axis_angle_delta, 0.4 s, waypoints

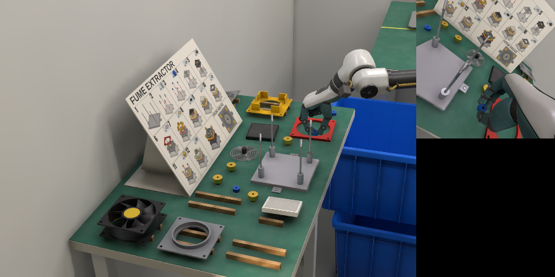R 401 -430 69, 1 0 -100, 97 -24 1, 9, tips 15 34 124, 24 58 125, 5 57 125, -10 43 56, -22 42 51. Base. Camera 483 1024 893, 13 -85 -50, -99 -12 -6

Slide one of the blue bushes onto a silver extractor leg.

position: 2.6 4.5 10.3; rotation: -0.02 -0.03 1.00 5.2; gripper: 0.0; thumb: 0.1 1.1 -0.3; index: -0.1 -0.6 -0.2; middle: 0.0 -0.6 -0.3; ring: 0.0 0.0 0.0; little: 0.0 0.0 0.0
base: 0.0 0.0 0.0
